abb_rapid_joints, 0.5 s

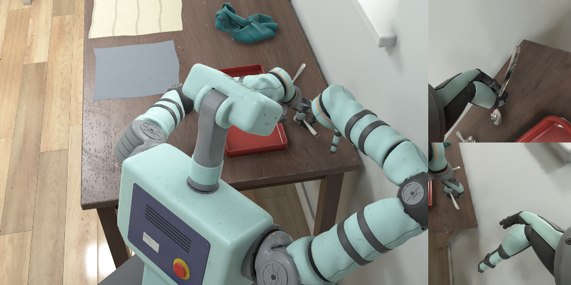R joints -22 146 73 119 -107 84 -124, 463 -114 229, 0 0 -100, 100 0 0, 81, tips 13 -10 103, 18 89 104, 3 90 105. L joints 72 45 -39 105 80 -96 52, 596 90 40, 7 9 -99, -80 60 0, 0, tips 13 -34 103, 18 -42 105, 3 -43 105. Torso joints 122. Base. Camera -383 -561 1192, 47 50 -72, 70 -72 -5
T_ROB_R: MoveAbsJ [-22.3,146.5,73.3,119.1,-106.8,84.1,-124.2], vmax, fine, tool0;
T_ROB_R: g_MoveTo 80.6;
T_ROB_R: Set_thumb [12.6,-10.3,103.3];
T_ROB_R: Set_index [17.8,89.0,104.3];
T_ROB_R: Set_middle [3.4,89.6,105.3];
T_ROB_L: MoveAbsJ [71.9,44.9,-39.3,105.5,80.0,-96.1,52.4], vmax, fine, tool0;
T_ROB_L: g_MoveTo 0.0;
T_ROB_L: Set_thumb [12.8,-33.8,103.4];
T_ROB_L: Set_index [18.1,-42.2,104.7];
T_ROB_L: Set_middle [3.3,-43.3,104.8];
Set_torso [122.1];
Set_base [0.0,0.0,0.0];

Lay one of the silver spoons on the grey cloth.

T_ROB_L: MoveAbsJ [69.3,44.0,-40.0,104.9,76.2,-93.3,50.7], vmax, fine, tool0;
T_ROB_L: Set_thumb [12.7,-36.7,102.5];
T_ROB_L: Set_index [17.8,-40.1,103.8];
T_ROB_L: Set_middle [3.4,-43.2,104.8];
